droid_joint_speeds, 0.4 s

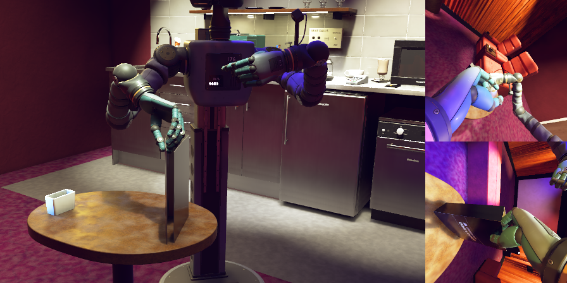R joints 37 37 -4 95 -111 82 96, 545 -241 203, 66 -7 -75, 8 100 -2, 0, tips 15 38 125, 21 53 126, 4 53 125, -13 50 122, -28 53 109. L joints 69 10 -28 65 -77 81 -142, 477 -73 388, -65 -73 -20, -76 63 14, 8, tips 15 -30 124, 15 -63 125, 6 -44 75, -10 -40 66, -21 -39 60. Torso joints 678. Camera 1589 -357 466, -95 21 -23, 21 98 2

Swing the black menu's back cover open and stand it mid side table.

[0.04, 0.01, 0.00, -0.02, 0.05, 0.04, -0.02, 1.00, 0.004, 0.023, -0.011, -0.002, -0.015, -0.007, 0.000, -0.005, -0.004, 0.002, -0.004, -0.004, 0.000, 0.000, 0.000, 0.08, -0.03, -0.06, -0.04, -0.07, -0.02, 0.01, 0.91, 0.000, 0.000, 0.000, 0.000, 0.000, 0.000, 0.000, 0.000, 0.000, 0.000, 0.000, 0.000, 0.000, 0.000, 0.000, 0.000]
